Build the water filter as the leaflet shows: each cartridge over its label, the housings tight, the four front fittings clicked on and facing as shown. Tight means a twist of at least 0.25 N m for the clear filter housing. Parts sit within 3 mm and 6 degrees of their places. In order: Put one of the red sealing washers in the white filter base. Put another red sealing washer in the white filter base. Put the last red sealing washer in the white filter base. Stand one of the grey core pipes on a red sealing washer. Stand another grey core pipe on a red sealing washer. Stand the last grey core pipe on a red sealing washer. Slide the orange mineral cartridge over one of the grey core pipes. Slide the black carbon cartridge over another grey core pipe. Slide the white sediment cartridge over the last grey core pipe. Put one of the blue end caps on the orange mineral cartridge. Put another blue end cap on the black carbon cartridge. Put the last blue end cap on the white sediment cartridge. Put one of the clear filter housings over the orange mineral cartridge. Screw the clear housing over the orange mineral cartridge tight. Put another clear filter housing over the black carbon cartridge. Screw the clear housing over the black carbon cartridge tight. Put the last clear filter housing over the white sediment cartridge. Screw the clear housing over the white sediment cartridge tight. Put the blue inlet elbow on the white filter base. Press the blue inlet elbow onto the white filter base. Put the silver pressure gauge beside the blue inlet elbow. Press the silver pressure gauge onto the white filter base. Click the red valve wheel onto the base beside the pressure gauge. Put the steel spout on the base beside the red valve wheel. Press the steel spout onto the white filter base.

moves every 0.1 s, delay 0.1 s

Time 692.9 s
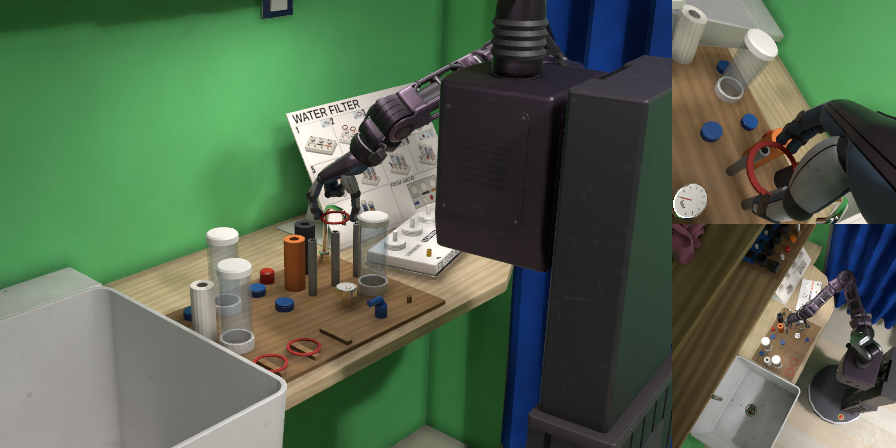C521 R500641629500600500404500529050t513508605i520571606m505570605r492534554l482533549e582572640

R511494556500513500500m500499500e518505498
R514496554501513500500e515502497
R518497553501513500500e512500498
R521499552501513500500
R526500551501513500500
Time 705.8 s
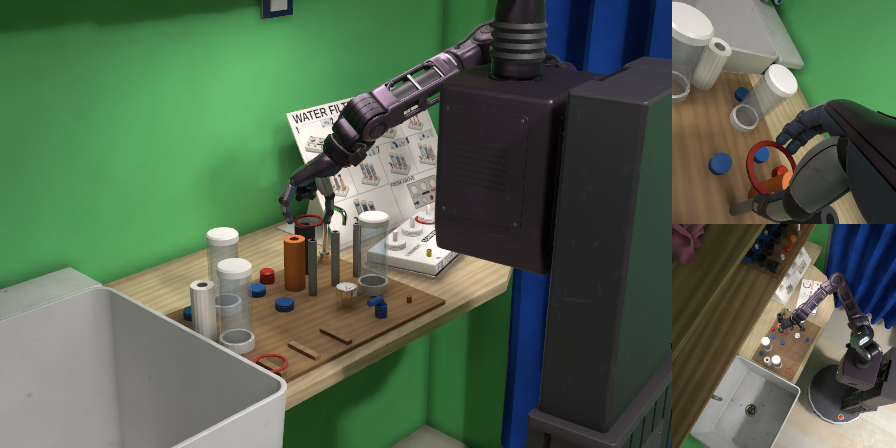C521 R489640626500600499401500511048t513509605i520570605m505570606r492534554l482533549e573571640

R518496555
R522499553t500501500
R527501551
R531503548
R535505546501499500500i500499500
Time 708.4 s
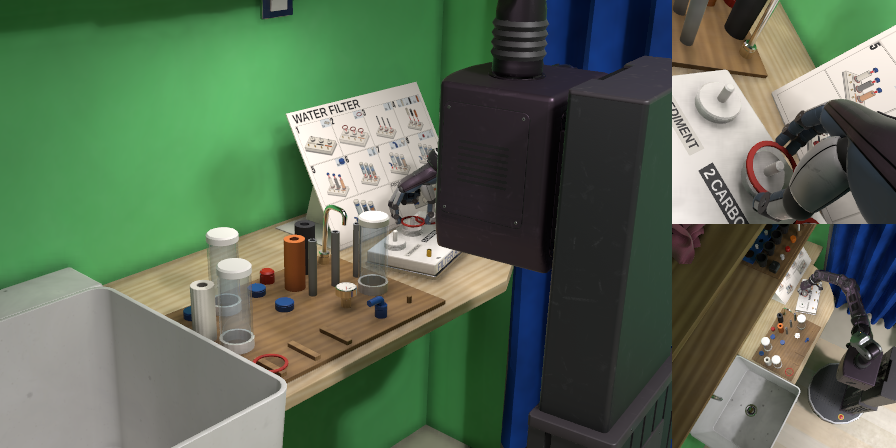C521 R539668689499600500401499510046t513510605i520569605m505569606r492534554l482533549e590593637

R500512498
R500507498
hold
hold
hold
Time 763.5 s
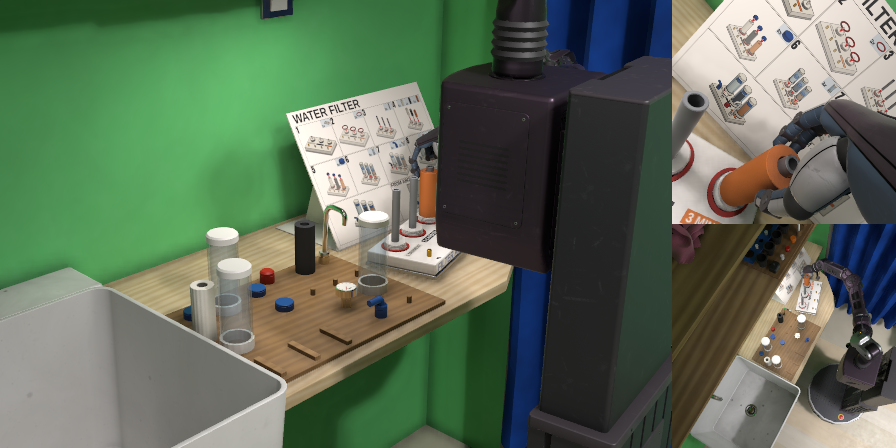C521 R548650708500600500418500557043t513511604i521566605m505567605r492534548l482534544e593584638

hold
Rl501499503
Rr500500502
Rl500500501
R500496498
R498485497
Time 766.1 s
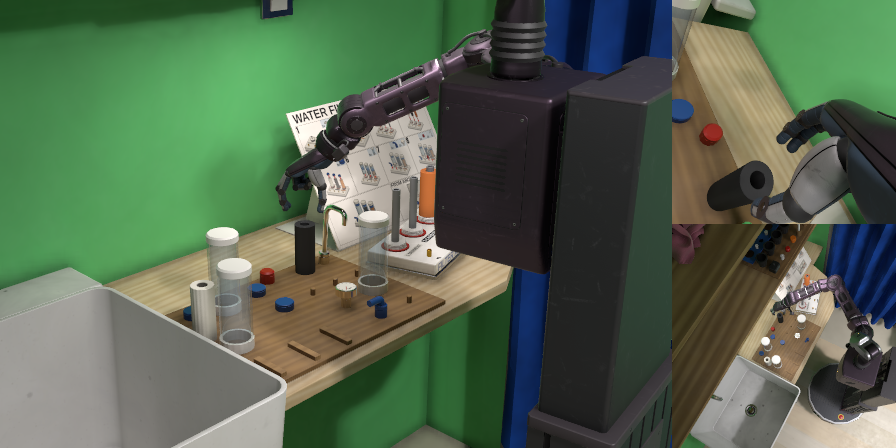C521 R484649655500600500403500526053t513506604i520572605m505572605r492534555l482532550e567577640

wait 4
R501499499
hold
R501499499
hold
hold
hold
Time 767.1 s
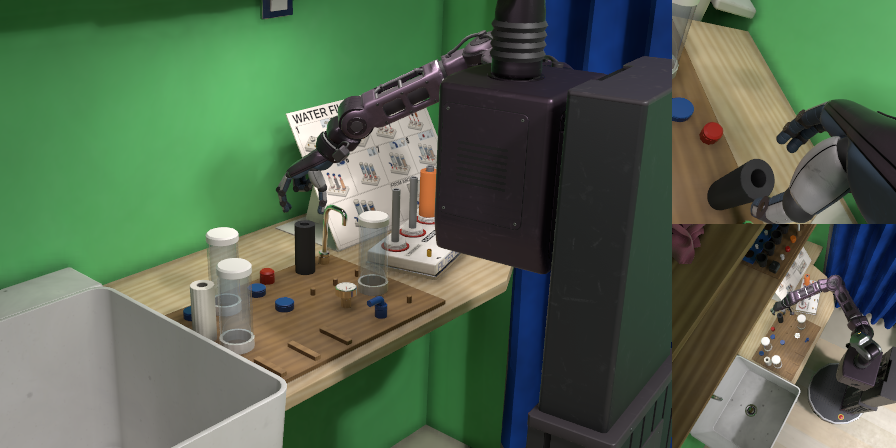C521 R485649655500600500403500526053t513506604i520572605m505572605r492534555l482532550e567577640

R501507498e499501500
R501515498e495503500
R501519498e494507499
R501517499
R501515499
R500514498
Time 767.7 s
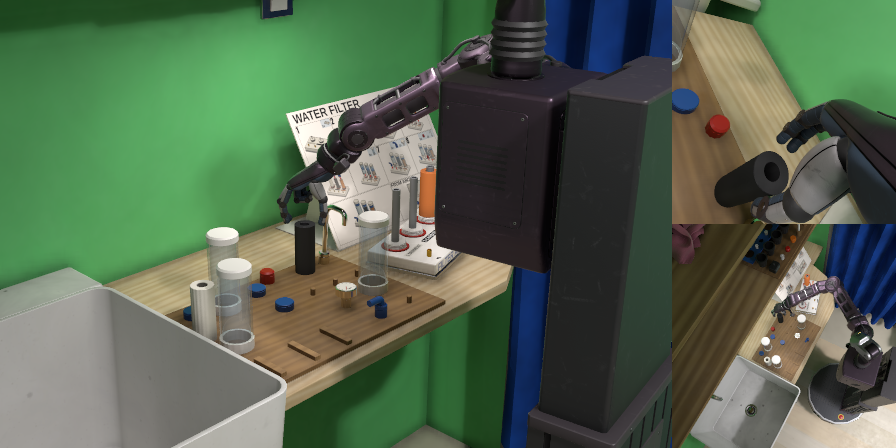C521 R485655655500600500403500525053t513506604i520572605m505572605r492534555l482532550e565579640

R500509498
hold
hold
hold
Rt500506500i500495500m500495500
hold
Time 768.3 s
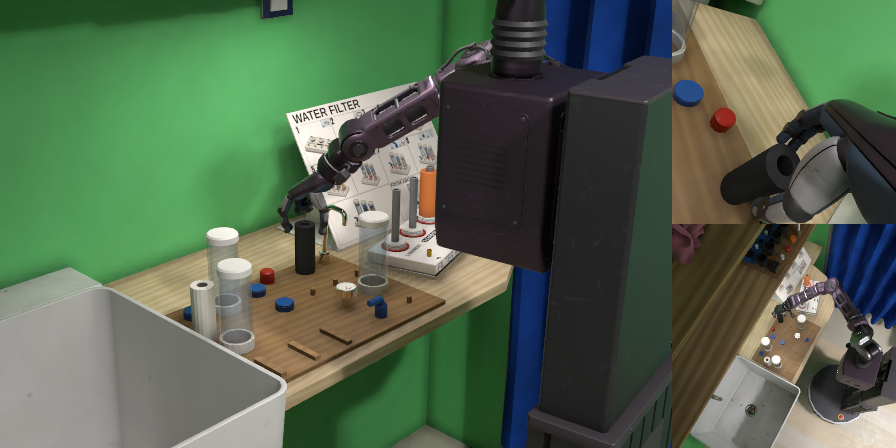C521 R485659655500600500403500526053t513506604i520572605m505572605r492534555l482532550e564581640

Ri500495500
Rt500504500i500495500m500495500
Rt500504500i500495500m500495500
Rt500504500i500495500
Rt500504500i500495500m500495500
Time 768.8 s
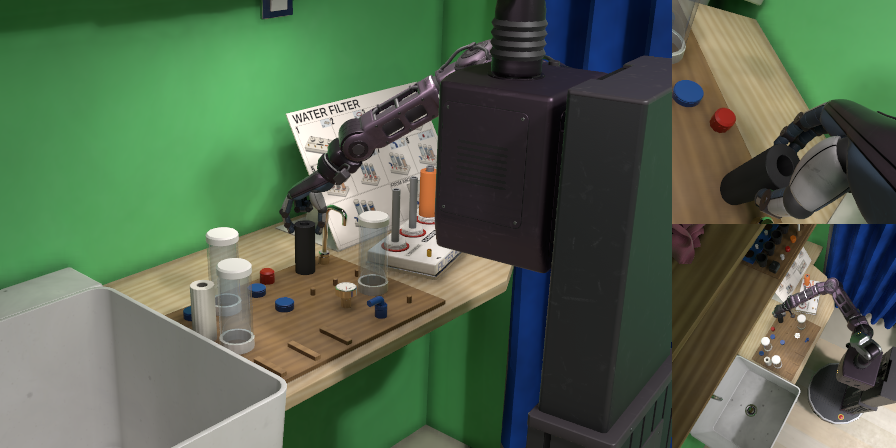C521 R485659655500600500403500526037t513514604i520564605m505564605r492534555l482532550e564581640

Rt500504500i500495500m500495500
Rt500503500i500499500m500499500
Rt501512498i499496499m500496499r500500499l500501499
Rt502521495i499492498m500493497r500500497l501500498
Rt502523494i499490497m500490496
R500492499t502523494i499488497m499488496l501500498
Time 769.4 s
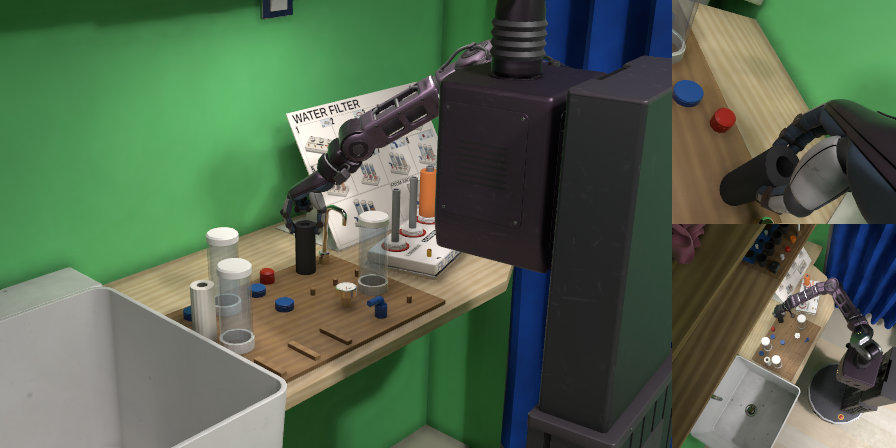C521 R485659655500600500403500526033t513516604i520561605m505562605r492534554l482533549e564581640

R500478499t501522494r500500498l501500498
R500462499r500500498
R500449498m500489497r500500498l500500498
R501442498e515472500
R502439499r500500498l500500498
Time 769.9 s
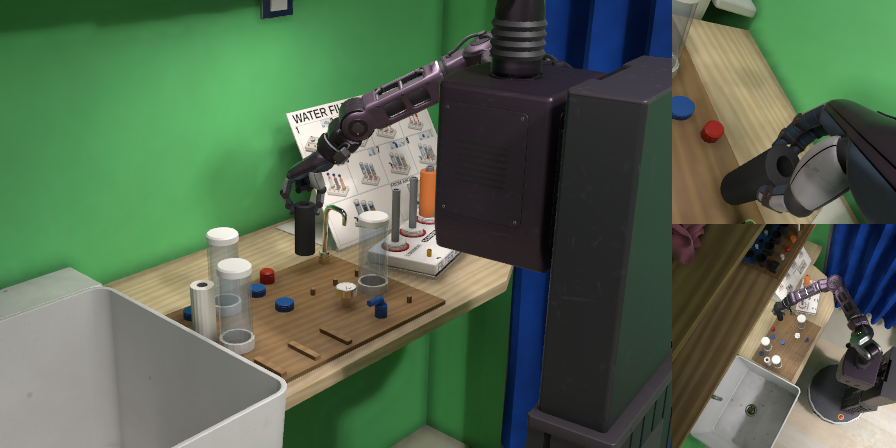C521 R485647655500600500403500526031t513517604i520560605m504561605r492533551l483533546e568575640

R508441503500499500500
R516443507500499501500
R526452513500499502500
R536459519501499503500r500501499l500501499
R543469523501499503500
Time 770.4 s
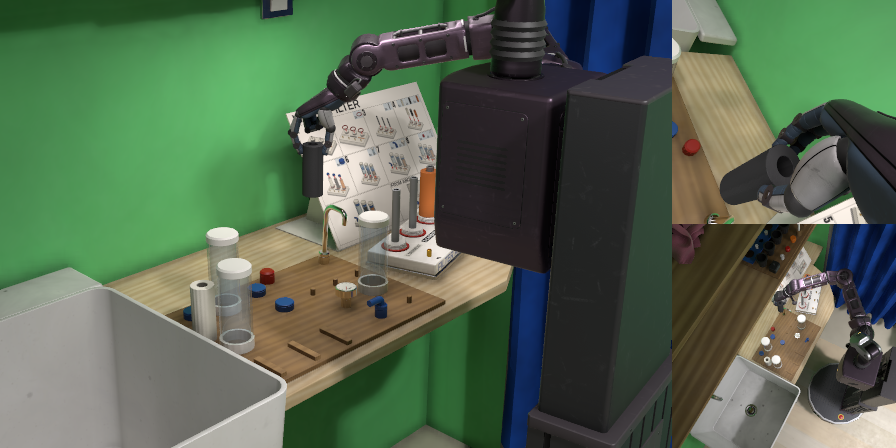C521 R491619658498600500403498525031t512517604i520560605m505561605r492533549l482533544e579566639

R548477526501500503500
R550487528501500503500
R551494529501499504500r499501499l500501500
R551502528501499504500
R550509527501499503500
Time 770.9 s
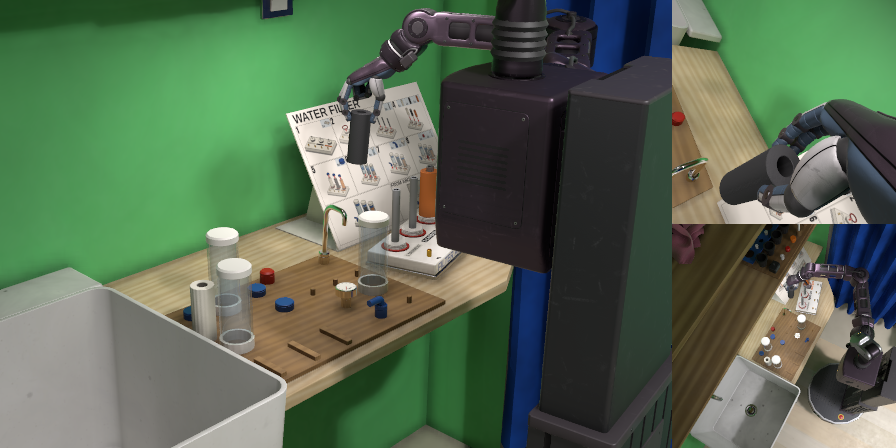C521 R514609672492600502403492523031t512517604i520560605m505561605r492534548l482534543e599570636

R550516527501499503500
R548519527501499503500
R541519523501500503500
R530518516501500502500
R517513509
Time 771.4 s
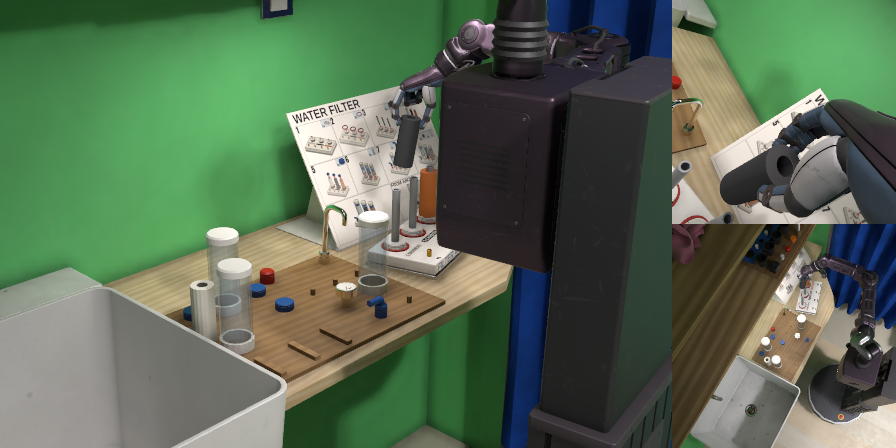C521 R538616686485599503404485522031t512517604i520560605m505561605r491535547l482535543e611576632

R507507503
hold
hold
hold
R499499499
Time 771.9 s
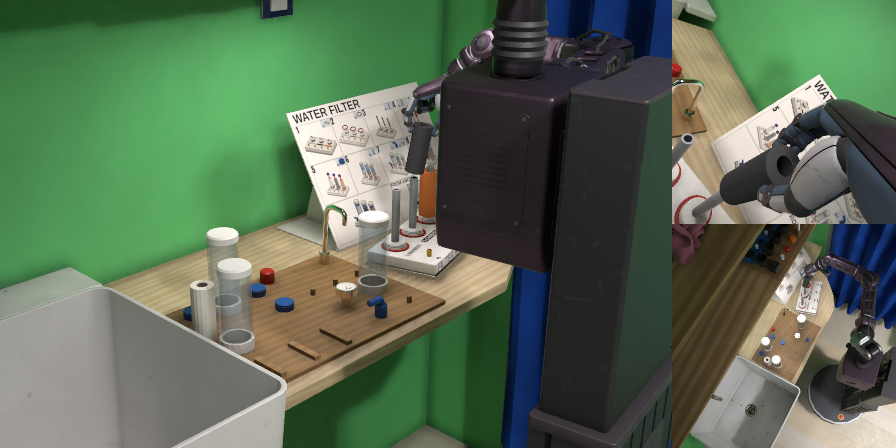C521 R542620688485599504404484522031t512517604i520560605m505561605r491535547l482535543e612577631

R499500499
R499503498
R500507497501500499500
R500508498
R500507499
R498504499
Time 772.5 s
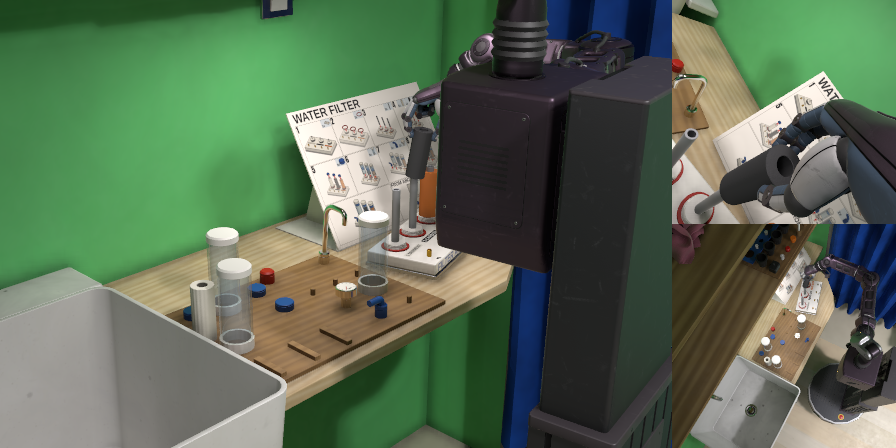C521 R542623688486599504404485522031t512517604i520560605m505561605r491535547l482535543e612577631

R496501499500500499500
R493500500499500495500
R491501501498500491500
R489503501498500489500
R490506501498500490500
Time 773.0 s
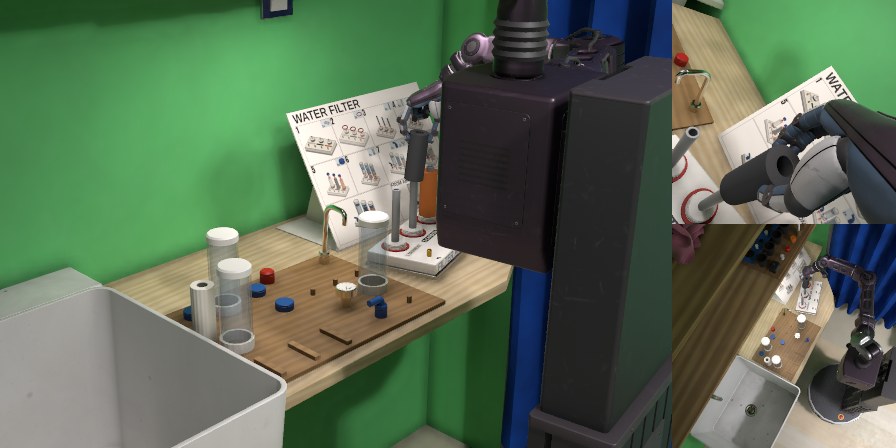C521 R540624689495600502403495522031t512517604i520560605m505561605r491535547l482535543e606576634

R494516500499500494500
R498527499
R501537499
R501540499500500500500
R500538499
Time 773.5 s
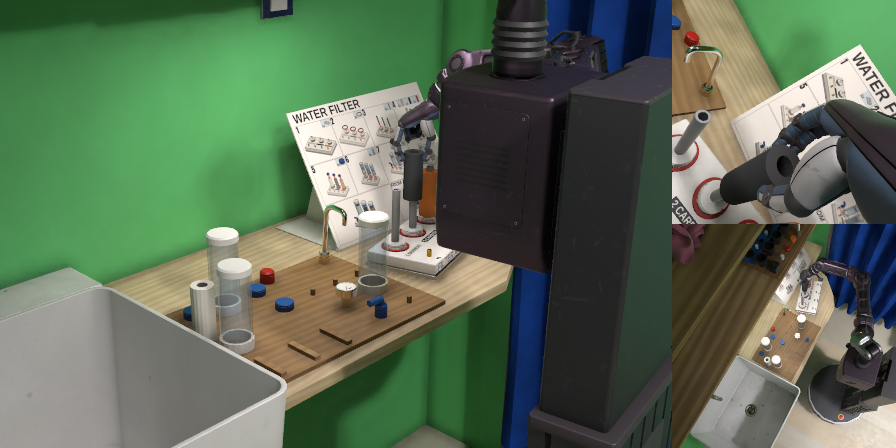C521 R539636689501600501402500522031t512517604i520560605m505561605r491535547l482535543e602577635

R499531498
R500523498
R500517498
R500509499
hold
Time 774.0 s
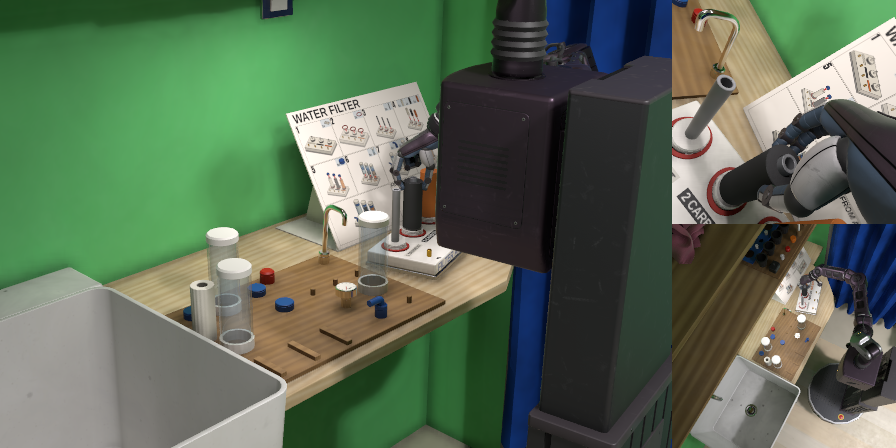C521 R538650689501600501402500522031t512517604i520560605m505561605r491535547l482535543e599581636

R500500499
Ri498488497m501489496r500501499
hold
Rt501512498i499494499m500494498
Rt500501500i501500500m499500500r500499500
Rt500498500i500502500m499502500
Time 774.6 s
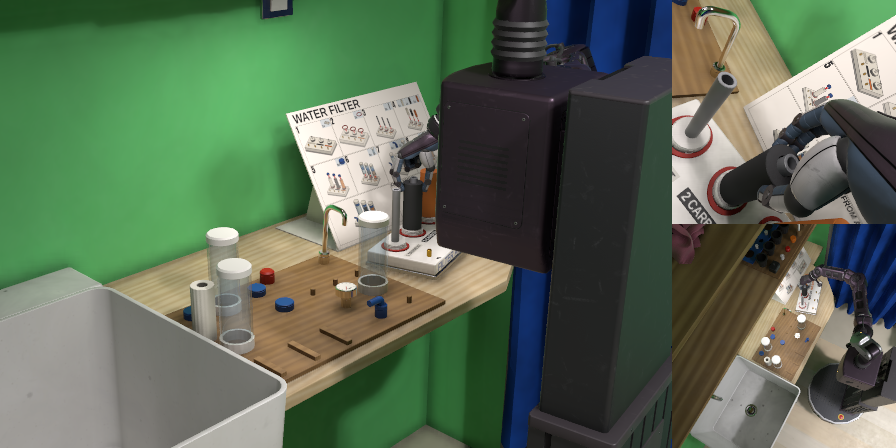C521 R538650689501600501402500522032t512516604i520561605m505562605r491536547l482535543e598582637

Rt500496500i500504500m500504500
Rt500490500i499511500m500510500r500500501l500500501
Rt500490500i499511500m500510500r500500503l500499503
Rt500494500i500507500m500506500r500499503
Ri500502500r500499505l501499505
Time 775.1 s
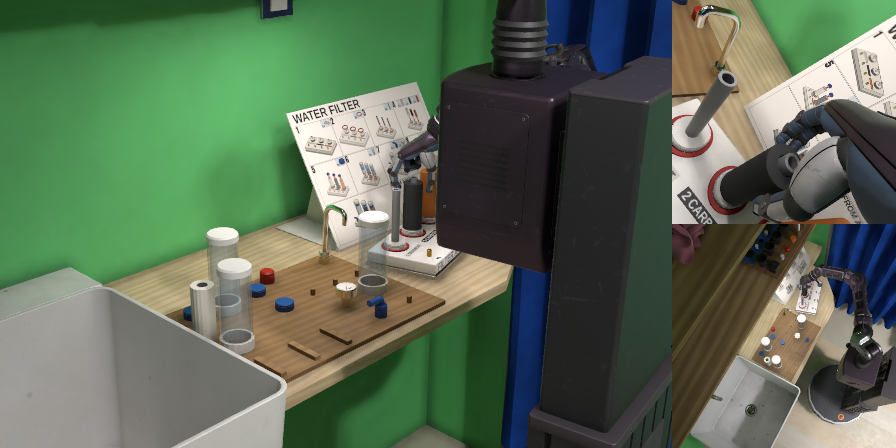C521 R539650689501600501402501522053t512507605i520572605m505572605r491535549l482534545e598582637

hold
Rr500500503l501499503
Rr500500502
Rr500500502l500500501
R499491498
R499478498
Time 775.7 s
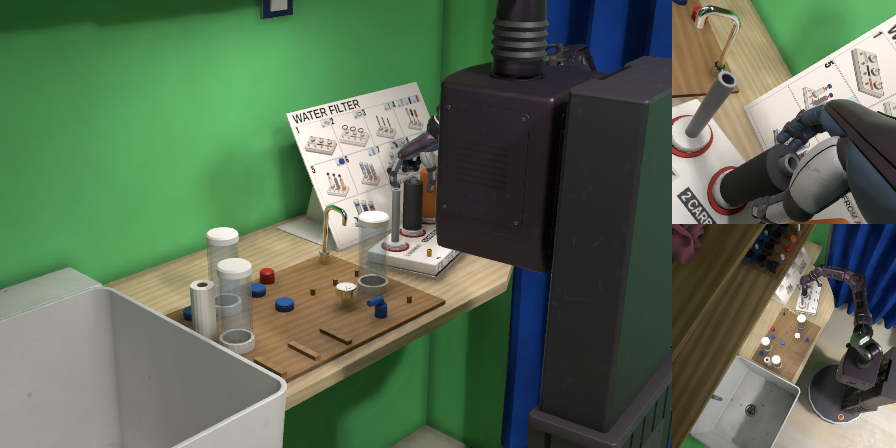C521 R538650689501600501402501522054t512506604i520572605m505572605r492534555l482533550e598582637

R493468491500498500500
R482465479500495500500
R471472467500492500500
R464485459500490500500
R460495455500489500500
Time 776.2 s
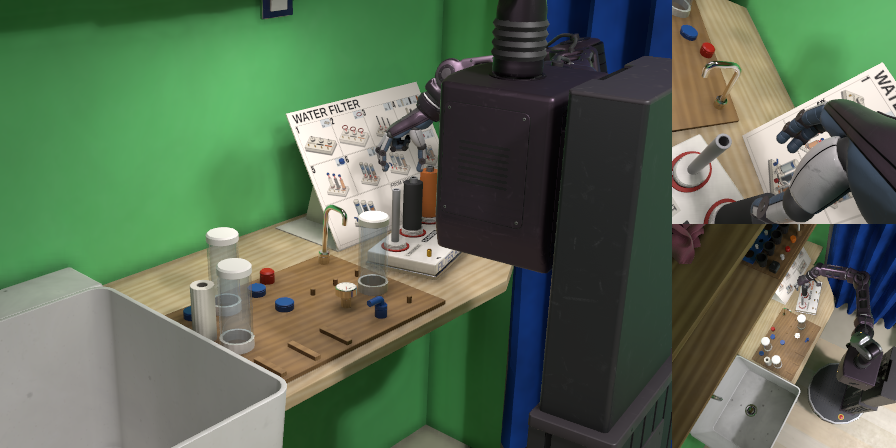C521 R531636680501600501401500514054t512506604i520572605m505572605r492534555l482533550e602578636

R459499454499489500500
R458500454499489500500
R459500454500489500500
R459500454500489500500
R460500454500489500500
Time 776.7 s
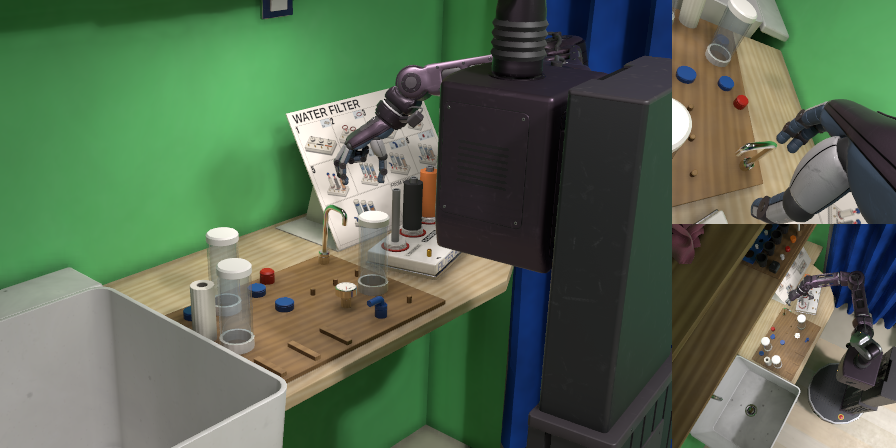C521 R511636658501600501400501496054t512506604i520572605m505572605r492534555l482533550e595578638

R459500454499488500500
R459500454499488501500
R460499455500489501500
R460499454500489500500
R460499454500489500500
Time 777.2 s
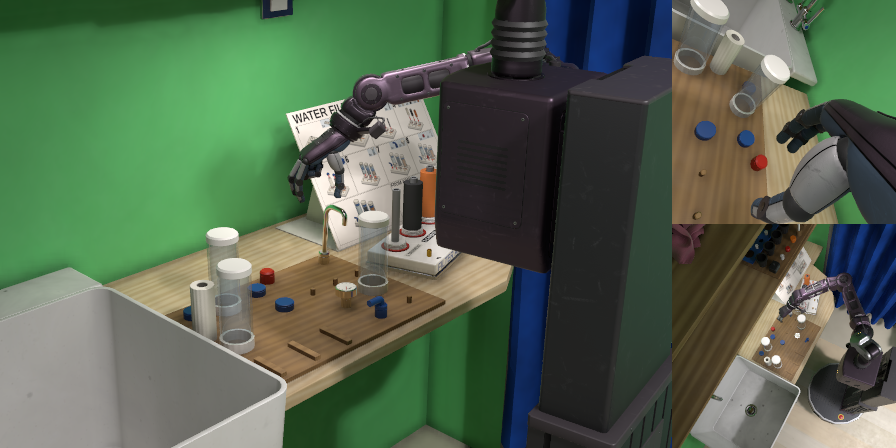C521 R490636636500600501403500476054t512506604i520572605m505572605r492534555l482533550e579578640

R459500454500489500500
R460500454500489501500
R460500455500489501500
R460499455500489500500
R460499454499489500500
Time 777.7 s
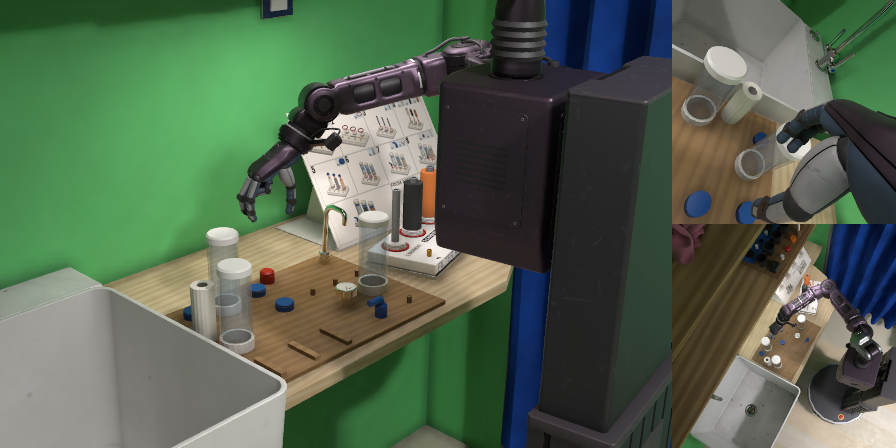C521 R468636611500600501410501456054t512506604i520572605m505572605r492534555l482533550e552580637

R460500454500489500500
R460500454500489501500
R462506456500490501500
R467519462500491501500e454485470
R477528473500494500500e466491475
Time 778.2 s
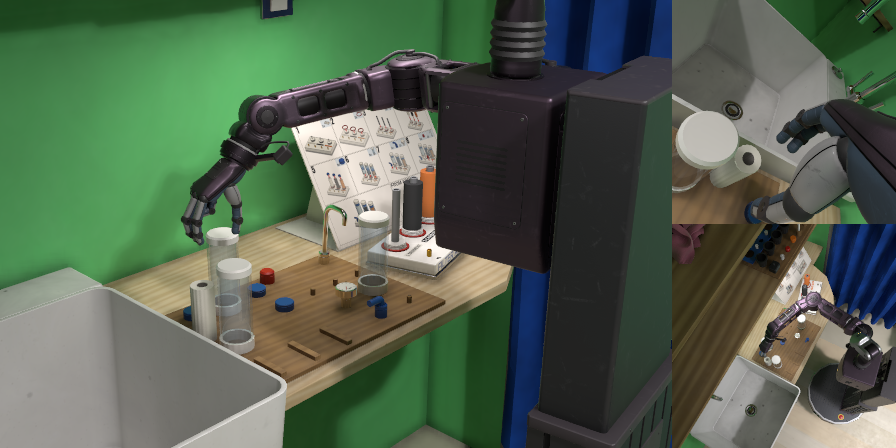C521 R451638591500600500419500442054t512506604i520572605m505572605r492534555l482533550e533583628

R488529489501498501500e482504485
R498525495
R501513500
hold
hold
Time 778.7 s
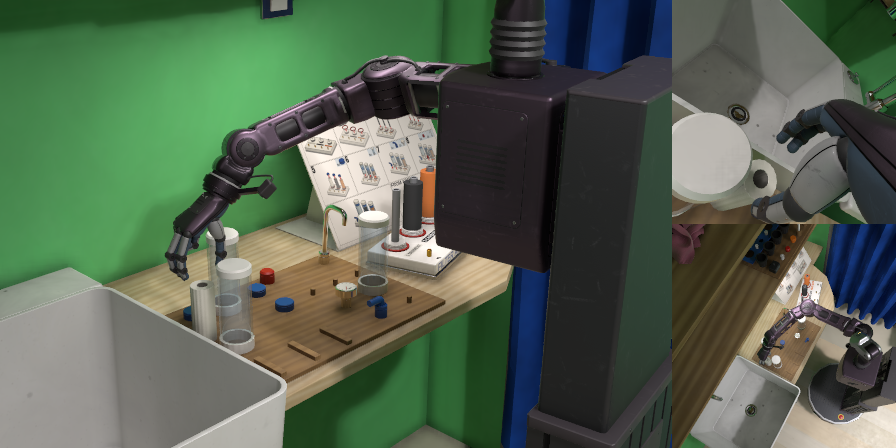C521 R446649587500600500421500439054t512506604i520572605m505572605r492534555l482533550e523584620

hold
R500507500
R500514500
R500518500
R500516499
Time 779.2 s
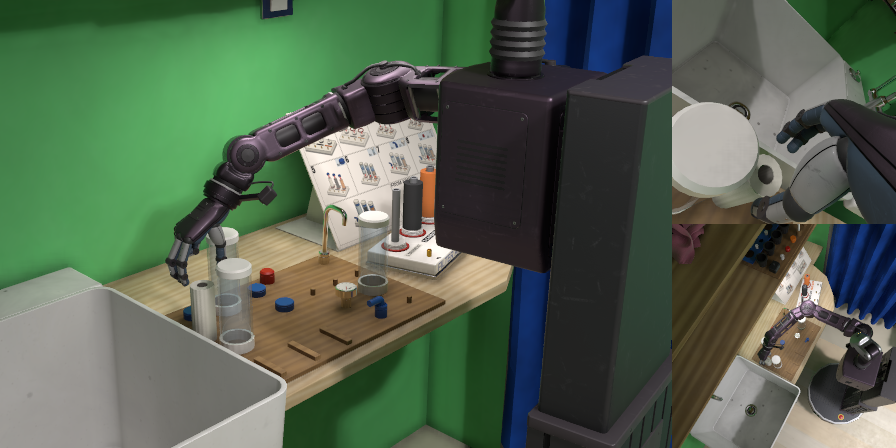C521 R446653587500600500421500439054t512506604i520572605m505572605r492534555l482533550e523586620

R500515499
R501514498
R500509498
hold
hold
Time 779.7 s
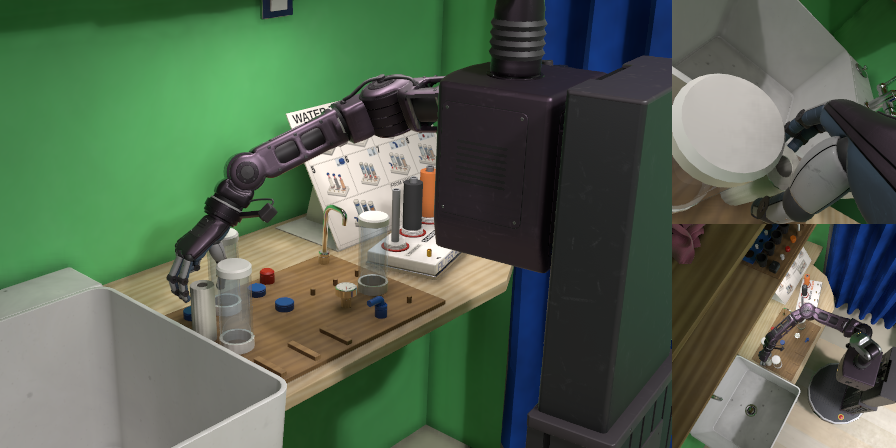C521 R446659587500600500421500439054t512506604i520572605m505572605r492534555l482533550e523591618

R501499499
hold
Rt500505500i500494500m501495500
hold
Rm500495500
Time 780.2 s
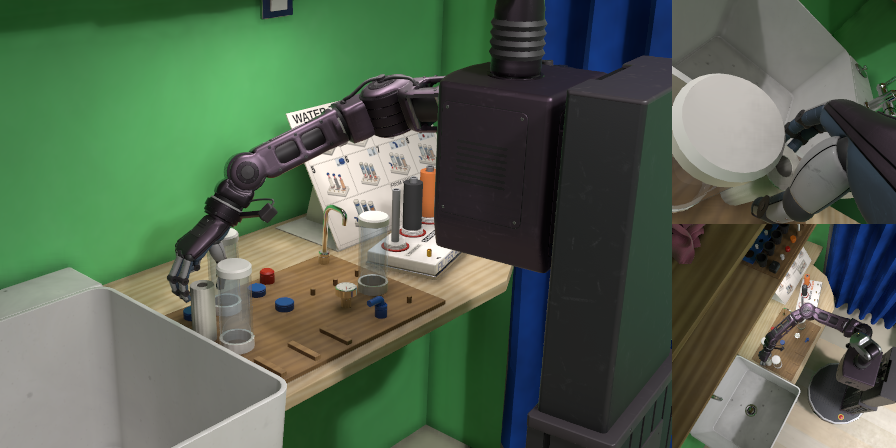C521 R446659587500600500421500439049t512508605i520570605m505570605r492534555l482533550e523591618

Rt500504500i500495500m500495500
Rt500504500i500495500m500495500
Rt500504500i500495500m500495500
Rt500504500i500495500m500495500
Rt500504500i500495500m500495500
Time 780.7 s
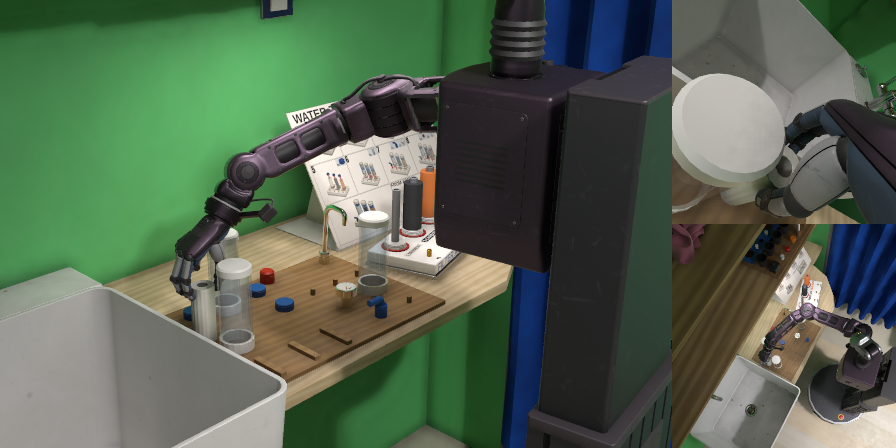C521 R446659587500600500421500439036t512514605i520562605m505562605r492534555l482533550e523591618

Rt500499500i500495500m499500500
Rt501506499i499498499m500498499
Rt501515497i499495499m500495498r500500498l500500498
Rt502524494i499492498m500490497
R501494500i499490498r500500497l501500498
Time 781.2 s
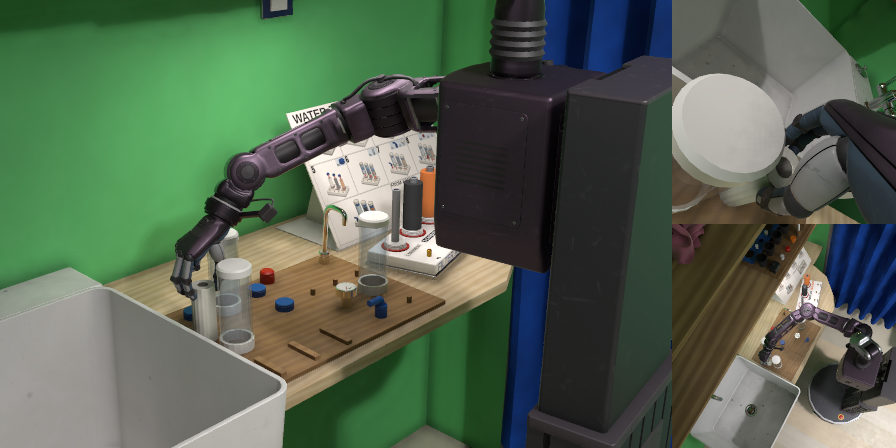C521 R446659587500600500421500439033t513515604i520560605m505561605r492534554l482533549e523591618

R503483502t502523494i499488497m500488496l501501498
R511474509500501501500r500500498
R522471520499503501500r500500498l500500498e525476524
R532471530499505501500r500500498l500500498e538476530
R537470534499506502500e544477530
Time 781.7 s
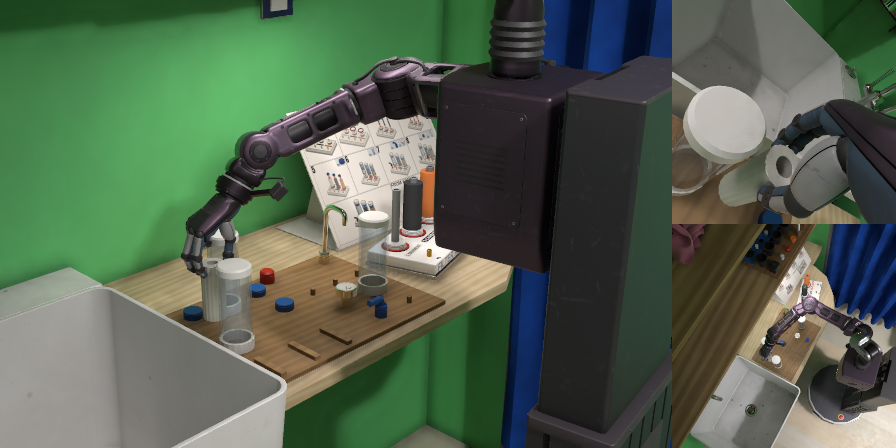C521 R452649593499600500419499441031t513516604i521560605m506561605r492534551l482534546e528585624

R538471534499506502500r500500498l500500498e546479527
R537471534499506501500e548482522
R537471534499506501500e548485518
R537472534499506501500r500501499l500501499e550489515
R538473535498506501500e549491511
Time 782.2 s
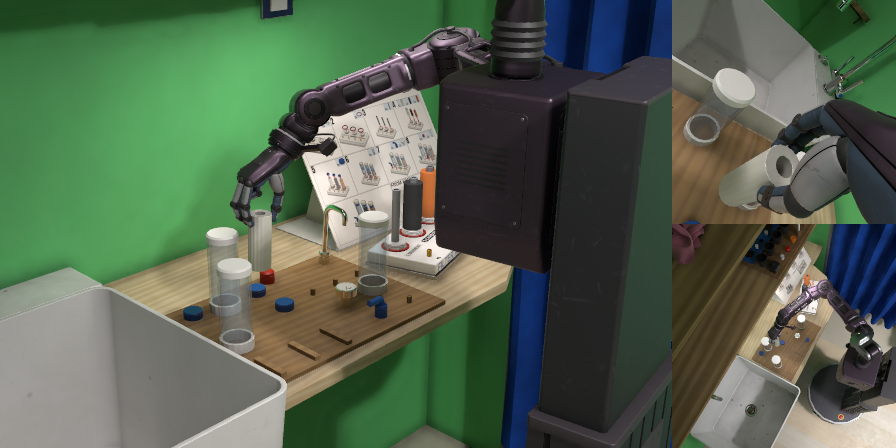C521 R470635610495600498414495450031t513516604i521559605m506561605r492534549l482534544e551575637

R538474536499506501500
R539476536499506501500
R539476536499506501500r500501499l500501499
R539479536499506501500
R540482537499507502500
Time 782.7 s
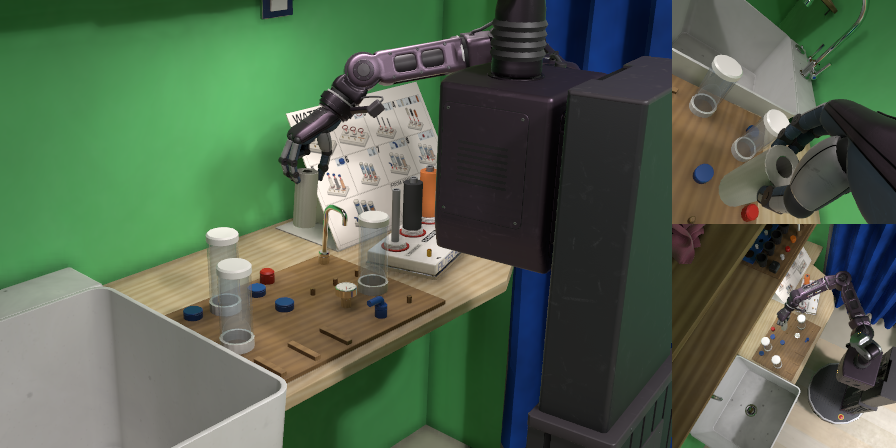C521 R489623629492600497409492459031t513516604i521559605m506561605r492535548l482535543e576572640

R541484538499507502500e541500494
R541486538500507502500
R541487539500506501500
R541489539500506501500
R541490540499507502500
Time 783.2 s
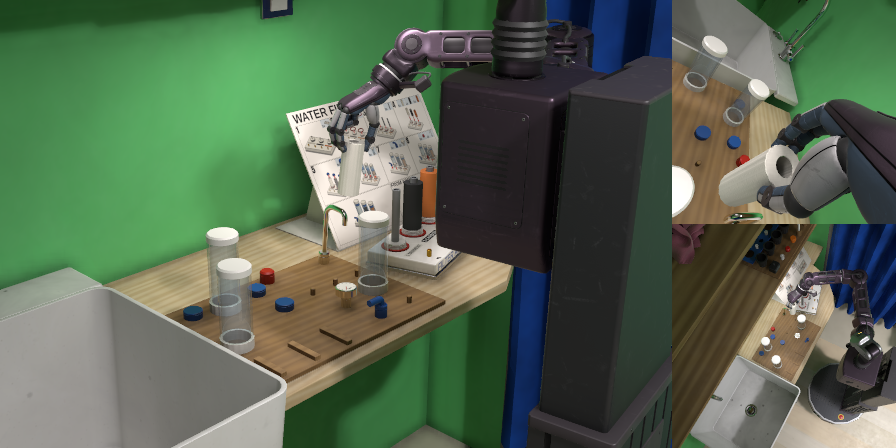C521 R510616649488599497405488470031t513516604i521559605m506561605r492535547l481536543e596573637

R541491539499507502500
R540495538499507501500
R539502537500506501500
R530512528500505501500
R518521516
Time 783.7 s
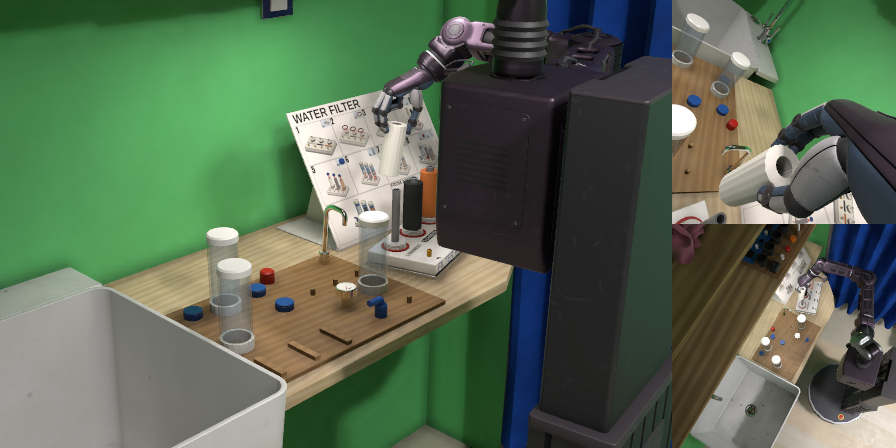C521 R530614668485599497403484481031t513516604i521559605m506561605r492535547l481536543e607575633

R506521506t503523494m499488496r499501500
hold
R499503499
R500499498501501500500
hold
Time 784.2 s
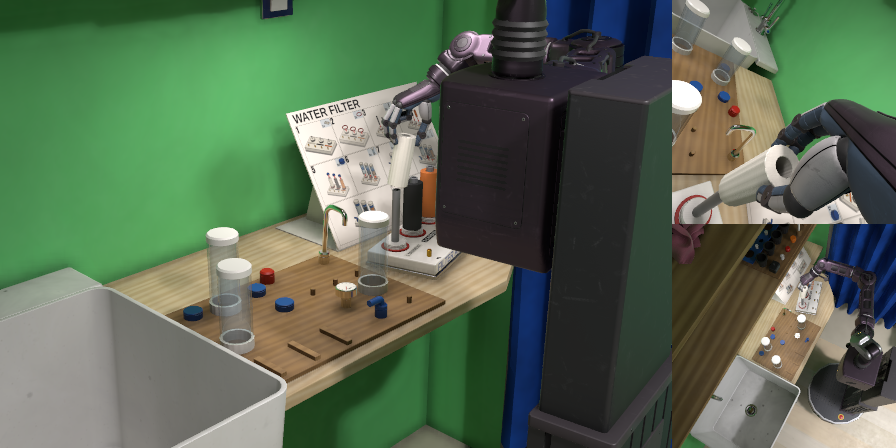C521 R533620671484599497403484483031t513516604i521559605m505560605r491536547l481536543e608577633

hold
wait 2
R498500499
hold
R498500498
hold
